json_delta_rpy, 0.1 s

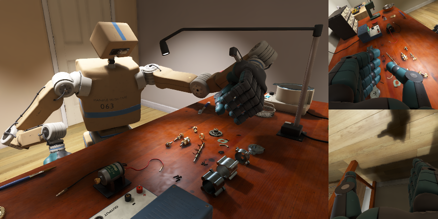R 446 -321 479, 44 0 -90, 0 100 0, 156, tips 0 -96 181, 43 93 184, 14 93 184, -14 93 184, -43 93 184. L 818 157 888, 25 -81 -54, -95 -10 -29, 16, tips 0 22 180, 43 -19 184, 14 -19 184, -14 -19 184, -43 -19 184. Camera 1247 -300 1094, -83 46 -33, 48 87 0

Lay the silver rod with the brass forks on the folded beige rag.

{"left": {"position": {"x": 8.9, "y": -19.8, "z": -5.1}, "rotation": {"roll": 0.0, "pitch": 0.7, "yaw": 0.7}}}
